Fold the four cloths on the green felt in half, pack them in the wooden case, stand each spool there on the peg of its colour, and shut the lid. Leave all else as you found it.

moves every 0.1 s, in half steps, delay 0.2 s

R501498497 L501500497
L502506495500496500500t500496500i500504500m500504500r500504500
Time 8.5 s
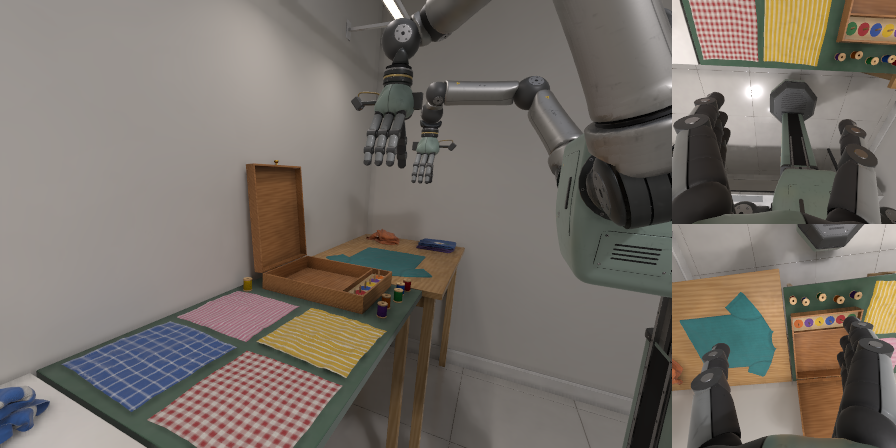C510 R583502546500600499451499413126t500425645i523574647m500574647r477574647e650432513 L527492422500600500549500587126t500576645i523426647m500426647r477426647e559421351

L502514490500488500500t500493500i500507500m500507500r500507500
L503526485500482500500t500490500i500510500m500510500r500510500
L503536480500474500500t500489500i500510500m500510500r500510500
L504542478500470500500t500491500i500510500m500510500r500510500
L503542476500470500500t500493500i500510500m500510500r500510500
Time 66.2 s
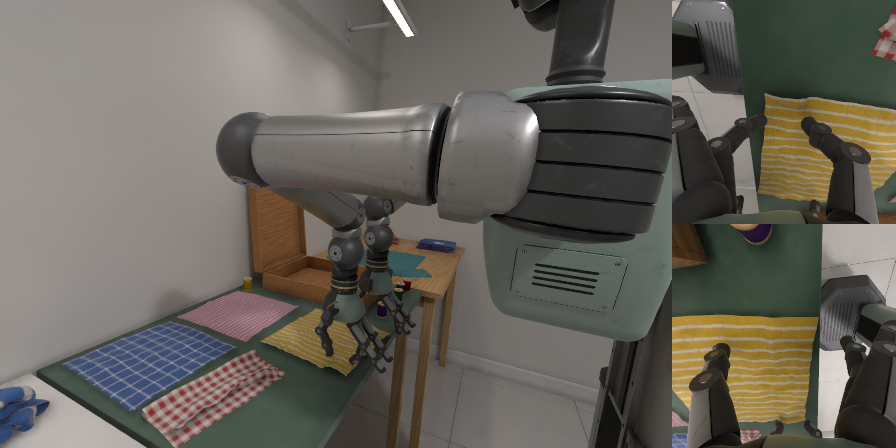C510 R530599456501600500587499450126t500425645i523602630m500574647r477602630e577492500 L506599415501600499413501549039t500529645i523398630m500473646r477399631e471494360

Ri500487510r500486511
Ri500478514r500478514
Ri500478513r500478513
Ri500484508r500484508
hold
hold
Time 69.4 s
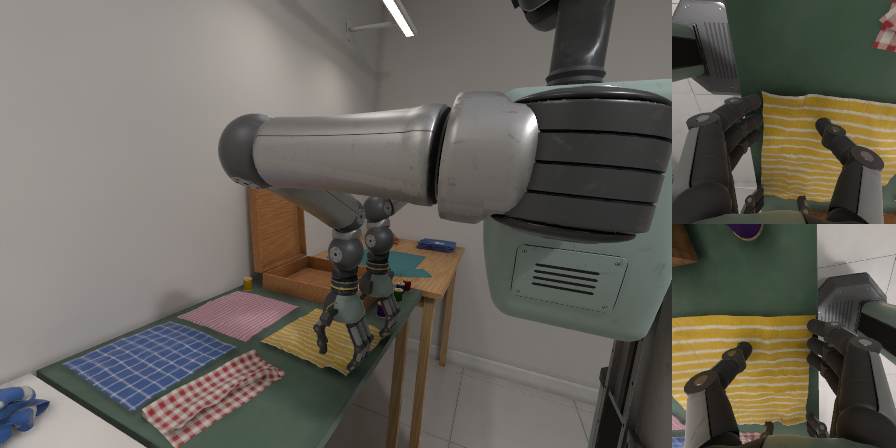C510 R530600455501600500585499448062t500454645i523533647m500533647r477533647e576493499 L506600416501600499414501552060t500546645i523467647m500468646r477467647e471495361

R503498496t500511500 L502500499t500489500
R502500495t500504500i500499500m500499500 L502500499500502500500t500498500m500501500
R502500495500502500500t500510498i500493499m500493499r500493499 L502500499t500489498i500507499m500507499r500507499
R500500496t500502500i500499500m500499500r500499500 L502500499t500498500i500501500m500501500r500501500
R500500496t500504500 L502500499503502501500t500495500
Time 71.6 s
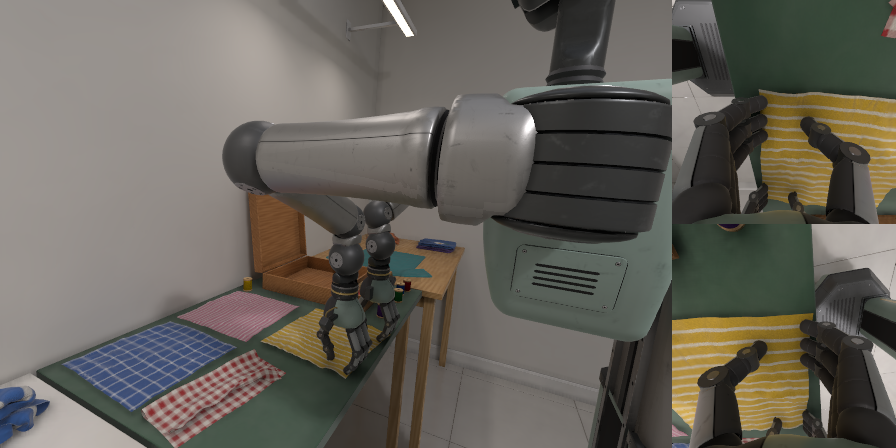C510 R531603453500600500584499445038t500471645i523527647m500527647r477527647e575496499 L507603417501600500416501555038t500529645i523473647m500473646r477474647e472497362

L501506497
R501506497i500501500r500501500
Rm500501500 Lr500499500
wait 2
Rt500502500i500498500m500498500r500498500 Lt500498500i500502500m500502500r500502500
Rt500504500i500496500m500496500r500496500 Lt500496500i500505500m500504500r500504500
hold
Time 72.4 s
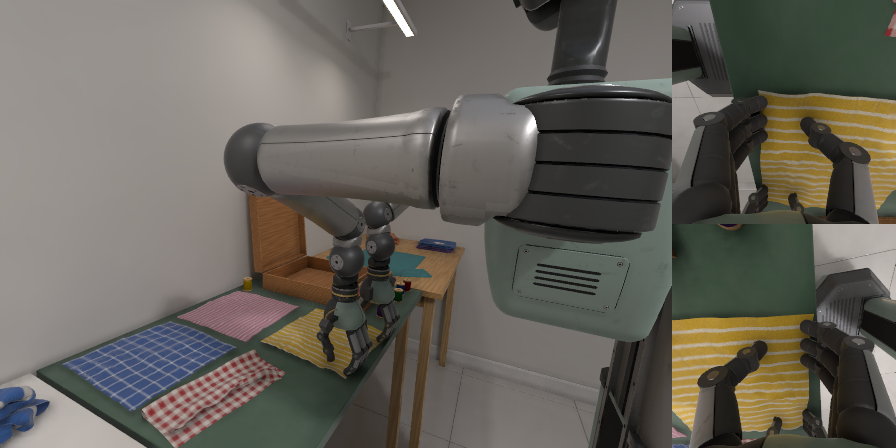C510 R530603453500600500584499445038t500471645i523527646m500527646r477527646e575496499 L507604417500600500416500555038t500529645i523473646m500473646r477473646e472497363

Rt500505500i500496500m500496500r500496500 Lm500504500r500504500
Ri500496500m500496500r500496500 Lt500496500i500505500m500504500r500504500
R502506499t500505500i500496500m500496500r500496500 Lt500496500i500505500m500504500r500504500
Ri500496500m500496500r500496500 Lt500496500i500505500m500504500r500504500
Rt500505500i500496500m500496500r500496500 Lt500495500i500505500m500504500r500504500
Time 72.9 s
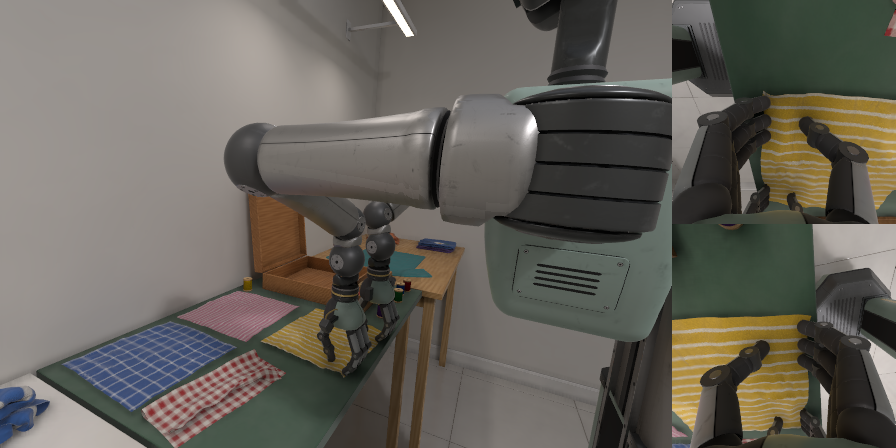C510 R530603453500600500584500445032t500474645i523523646m500523646r477522646e575496499 L507604417500600500416500555031t500527645i523477647m500478646r477478646e472497363

Rt500505500i500496500m500496500r500496500 Li500505500m500504500r500504500
Rt500505500i500496500m500496500r500496500 Lt500495500i500505500m500504500r500504500
Rt500505500i500496500m500496500r500496500 L503504496499502498500t500495500i500505500m500504500r500505500
Rt500506500i500496500m500496500r500496500 Lt500495500i500505500m500504500
Ri500496500m500496500r500496500 Lt500495500i500505500m500504500r500505500
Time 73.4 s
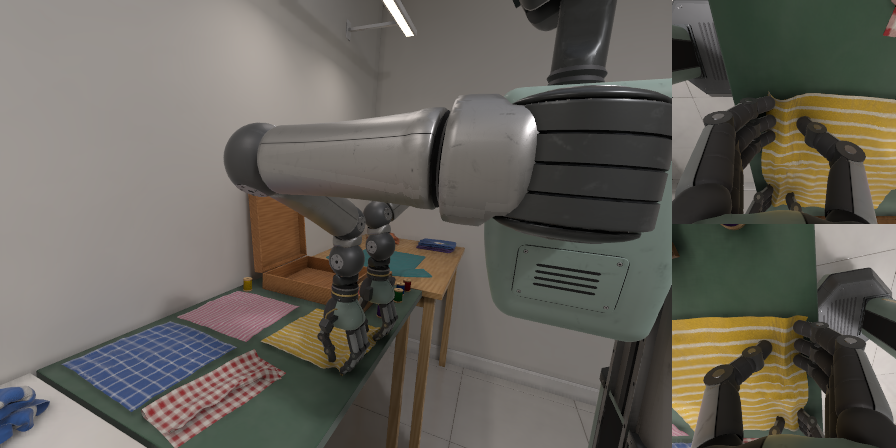C510 R530603454500600500584500445024t500477645i523519646m500519646r477517646e575496499 L506604417500600500416500555022t500524645i523482647m500484646r477484646e472497363

Rt500506499i500496500m500495500r500496500 Lt500495500i500505500m500504500r500505500
Rt500506499i500496500m500495500r500496500 Lt500494500i500505500m500504500r500505500
Rt500506499i500496500m500495500r500496500 Li500505500m500504500r500505500
Rt500506500i500496500m500495500r500496500 L502506495t500494500i500506500m500504500r500505500
Rt500505500i500496500m500495500r500496500 Lt500494499i500506500m500504500r500505500
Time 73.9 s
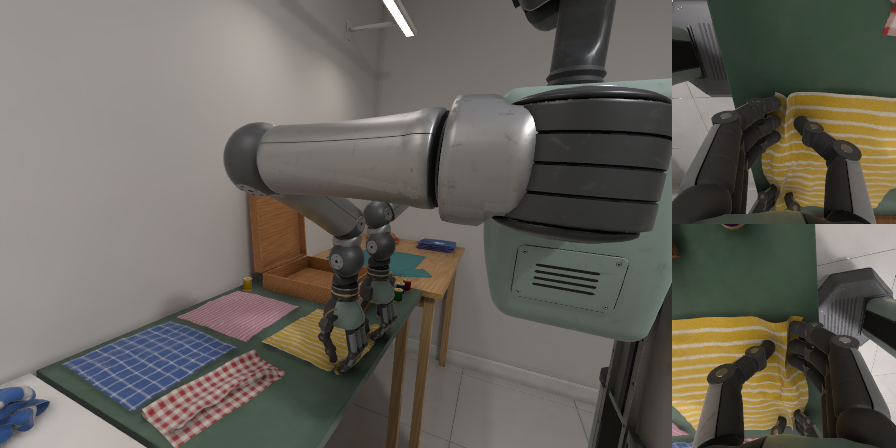C510 R530603453500600500584500445015t500481645i523514646m500513646r477511646e575496499 L506604417500600500417500555013t500520645i523488647m500489646r477491647e472497363

Rt500505500i500496500m500495500r500495500 Lt500493499i500506500m500504500r500505500
Rt500505500i500495500m500495500r500495500 Li500506499m500505500r500505500
Rt500506500i500495500m500495500r500495500 Lt500494500i500506500m500505500r500505500
Ri500495500m500495500r500495500 Lt500495500i500505500m500505500
Rt500506500i500495500m500495500r500496500 Lt500495500r500500499
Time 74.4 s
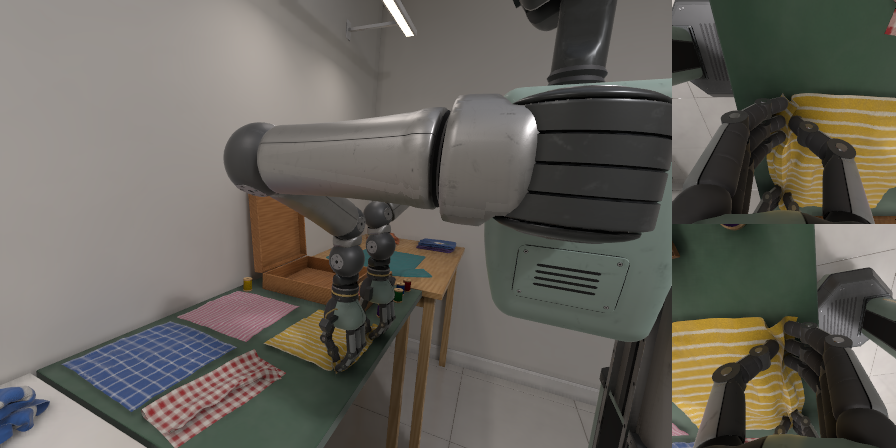C510 R530603454500600500584500445004t500486645i523508647m500507647r477505647e575496499 L507604417501600500417501555001t500514645i523496647m500495647r477497647e472497363

Rt500507499i500495500m500494500r500497500 Lt500497499i500502499m500503499r500501499
Rt500507499i500495500 Lt500484492i500509495m500510495r500508496
Rt500508499m500498499 Lt500473484i500514492m500517492r500515493
Rt500513495i500496498m500492497r500494498 Lt500467478i500516491m500521489r500517491
Rt500525486i500490494m500485493r500488494 Lt500468479
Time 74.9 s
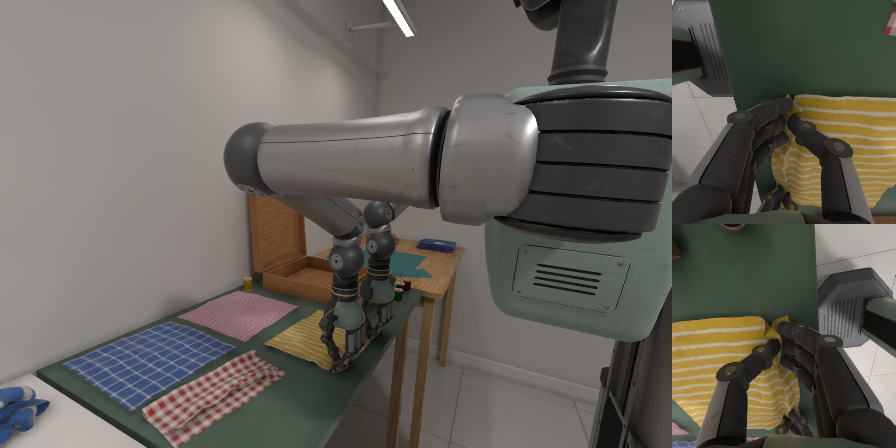C510 R530603454499600500584501445000t500487647i523502647m500505648r477501647e575496499 L507604417500600500417500555000t500512645i523503645m500495647r477502645e472497362

Rt500535477i500484491m500478489r500482490 Li500506497m500521490
Rt500535476m500477488 Lt500470481r500509495
hold
Ri500497499 L499506494t500473482
Rt500533478m500477489
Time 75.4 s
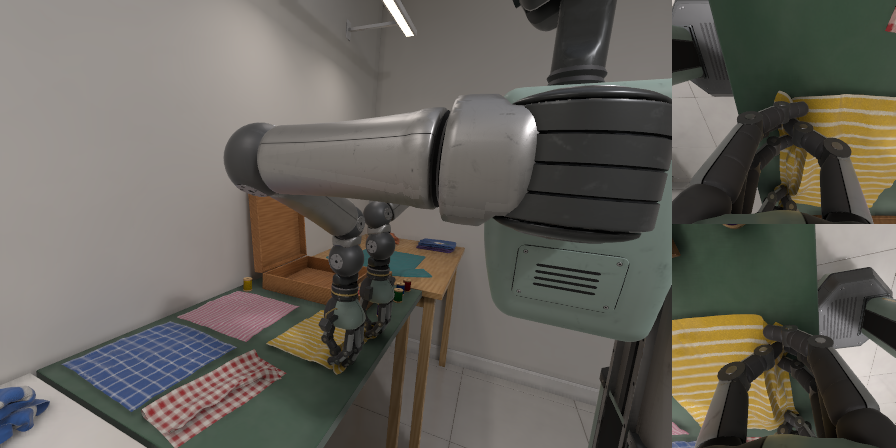C510 R530603453499600500584500445000t500490645i523486638m500506647r477496645e575496499 L507604418501600500417501556000t500507643i523516638m500492648r477508643e472497363

Ri500501500
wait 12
R505496497 L496496493
R504482498 L495482494
R498466501 L495464494
R496452502e502466499 L494452492m500525488
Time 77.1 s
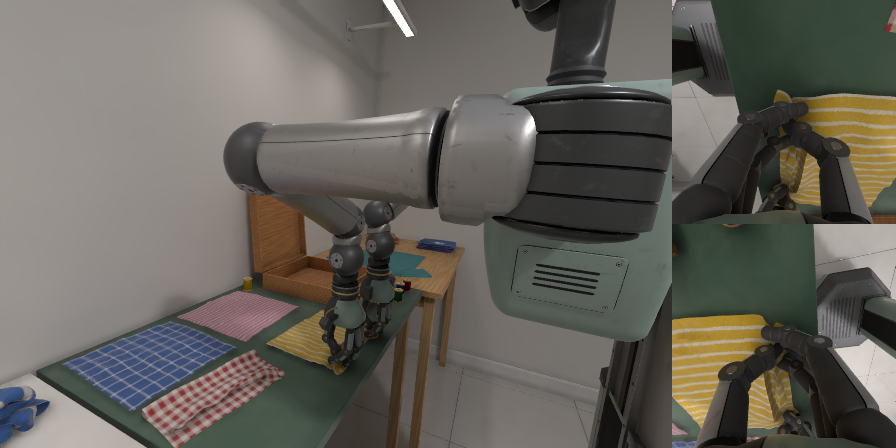C510 R530602453500600499584500446000t500491645i523486638m500506648r477495644e575496499 L507603418501600500417501556000t500506642i523516638m500491648r477508643e472497363

R495448503e501466497 L490448494501498502500
R491448505502498499500 L489450497500496500500
R490450507 L487450497498496501500
R488450508500498500500 L486450498498496501500e502460495
R486450507499498498500 L486450498498496501500e503450494
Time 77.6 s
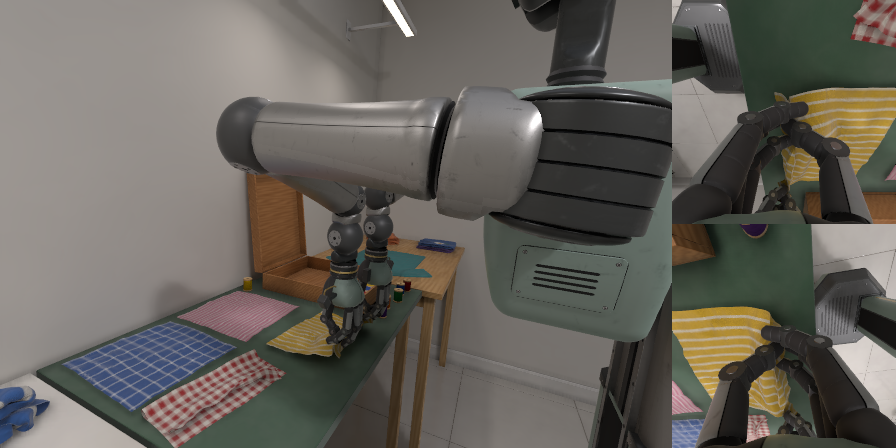C510 R528590454500600500584500446000t500491645i523486638m500507648r477495644e576489499 L505591418501600500416501554000t500506642i523516638m500491649r477508643e471490360

R486448507501498497500 L486448498500496500500e504448491
R486448507502498499500e499460494 L486450498500496500500e504454491
R486448507502498499500e500450491 L486448498498496501500
R488450508500498500500e504460491 L487450497498496501500
R488448508500498500500e505468493 L487450497500496500500
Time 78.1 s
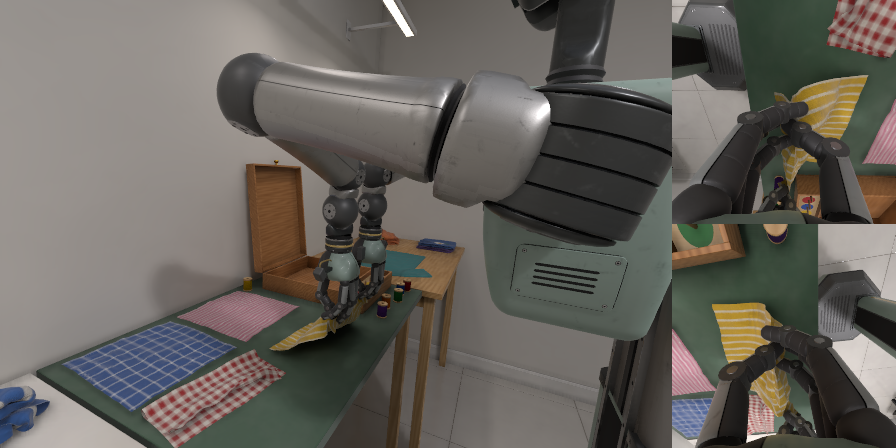C510 R523577456500600500586500449000t500491645i523486638m500507648r477495644e577480498 L502577419501600500415500552000t500506642i523516638m500491649r477508643e472477358

R490448507502498499500e504462491 L488448499500496500500e508458489
R490448507502498499500e503456487 L488448499498496501500e516448492
R490448507500498500500e505460488 L489448497498496501500e516454492
R492448506500498500500e506468490 L489450497500496500500
R494454505502498499500e503468487 L490456498500496500500
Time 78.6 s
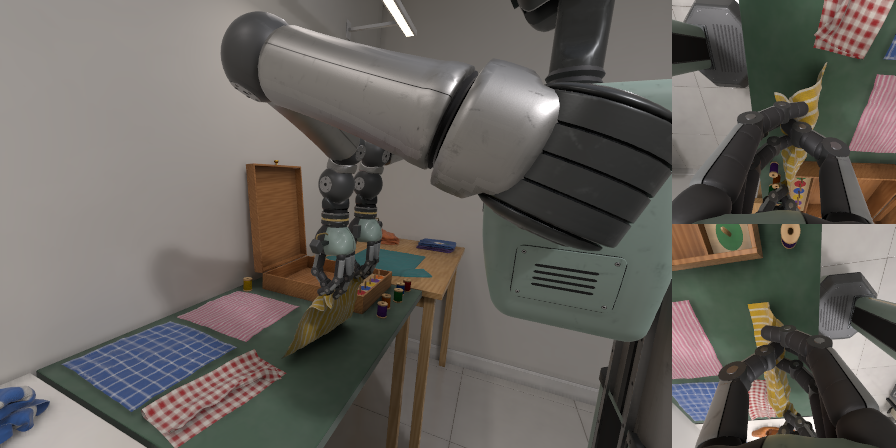C510 R520563457500600500587500451000t500491645i523486638m500507648r477495644e578469495 L499563420501600500413500550000t500506642i523516638m500491649r477508643e474467356

R494462505502498499500e501464484 L491462496
R496470505e500472487 L493470495
R499478503 L495478496498498501500e510480497
R502488504 L497488495e509484500
Le503494501
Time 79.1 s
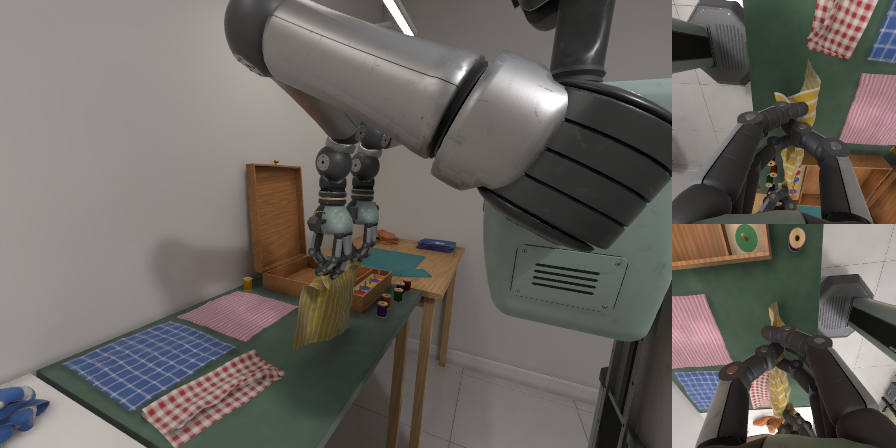C510 R517553458500600500588500453000t500491645i523486638m500507648r477495644e580460492 L497554421501600500412501548000t500506642i523516638m500491649r477508643e476460353

L497498495500498500500
L496500493
hold
hold
hold
